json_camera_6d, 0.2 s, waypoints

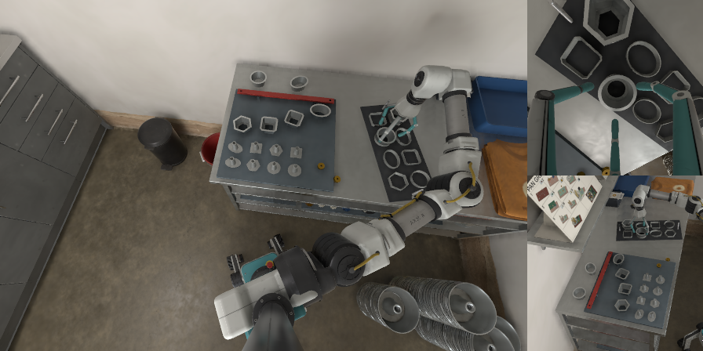R 537 -188 981, 3 40 92, 29 87 -39, 93, tips 0 -53 200, 46 26 200, -46 27 200. Base. Camera 913, -1 -36 -93
{"arm": {"position": [0.537, -0.188, 0.981], "rotation": [0.957, -0.275, 0.091, 0.288, 0.873, -0.393], "gripper": 0.093, "thumb": [0.000, -0.053, 0.200], "index": [0.046, 0.026, 0.200], "middle": [-0.046, 0.027, 0.200]}, "base": [0.000, 0.000, 0.000]}

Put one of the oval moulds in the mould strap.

{"arm": {"position": [0.507, -0.217, 0.960], "rotation": [0.925, -0.360, 0.122, 0.379, 0.846, -0.375], "gripper": 0.087, "thumb": [0.000, -0.052, 0.200], "index": [0.044, 0.026, 0.200], "middle": [-0.044, 0.026, 0.200]}, "base": [0.000, -0.001, 0.000]}
